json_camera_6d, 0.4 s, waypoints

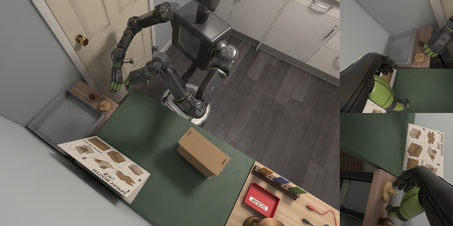R -373 -168 1255, -61 57 55, 45 82 -35, 45, tips 15 17 124, 21 77 125, 4 77 126, -12 77 121, -28 79 110. L -166 -146 989, -10 44 89, 99 -1 12, 73, tips 15 -3 124, 21 -91 125, 4 -90 126, -12 -91 122, -28 -93 108. Base. Camera 1177, 3 -40 -91
{"right": {"position": [-0.373, -0.168, 1.255], "rotation": [0.656, -0.031, 0.754, 0.446, 0.822, -0.354], "gripper": 0.045, "thumb": [0.015, 0.017, 0.124], "index": [0.021, 0.077, 0.125], "middle": [0.004, 0.077, 0.126], "ring": [-0.012, 0.077, 0.121], "little": [-0.028, 0.079, 0.110]}, "left": {"position": [-0.166, -0.146, 0.989], "rotation": [-0.059, -0.896, 0.441, 0.993, -0.009, 0.116], "gripper": 0.073, "thumb": [0.015, -0.003, 0.124], "index": [0.021, -0.091, 0.125], "middle": [0.004, -0.090, 0.126], "ring": [-0.012, -0.091, 0.122], "little": [-0.028, -0.093, 0.108]}, "base": [0.000, 0.000, 0.000]}

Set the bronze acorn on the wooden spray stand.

{"right": {"position": [-0.463, -0.145, 1.258], "rotation": [0.680, 0.018, 0.733, 0.372, 0.853, -0.367], "gripper": 0.044, "thumb": [0.015, 0.017, 0.125], "index": [0.021, 0.076, 0.126], "middle": [0.004, 0.077, 0.126], "ring": [-0.012, 0.077, 0.121], "little": [-0.028, 0.079, 0.110]}, "left": {"position": [-0.165, -0.146, 0.988], "rotation": [-0.074, -0.896, 0.438, 0.992, -0.022, 0.124], "gripper": 0.073, "thumb": [0.015, -0.003, 0.124], "index": [0.021, -0.091, 0.125], "middle": [0.004, -0.091, 0.126], "ring": [-0.012, -0.091, 0.122], "little": [-0.028, -0.093, 0.108]}, "base": [0.000, 0.000, 0.000]}
